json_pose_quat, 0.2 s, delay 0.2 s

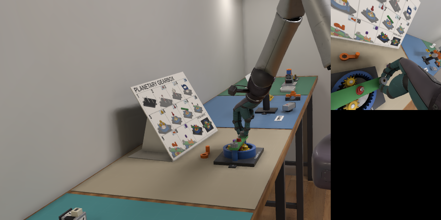R 471 -222 77, 0 0 -100, 81 -59 0, 17, tips 15 29 124, 24 62 125, 7 60 125, -11 43 56, -22 42 51. Camera -91 1127 467, 54 -82 -20, -84 -53 -8
{"arm": {"position": [0.471, -0.222, 0.077], "rotation": [0.001, -0.891, -0.455, 0.001], "gripper": 0.017, "thumb": [0.015, 0.029, 0.124], "index": [0.024, 0.062, 0.125], "middle": [0.007, 0.060, 0.125], "ring": [-0.011, 0.043, 0.056], "little": [-0.022, 0.042, 0.051]}}

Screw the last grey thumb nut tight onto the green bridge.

{"arm": {"position": [0.471, -0.220, 0.076], "rotation": [0.000, -0.945, -0.328, 0.002], "gripper": 0.002, "thumb": [0.017, 0.043, 0.120], "index": [0.023, 0.056, 0.124], "middle": [0.006, 0.049, 0.120], "little": [-0.021, 0.041, 0.051]}}
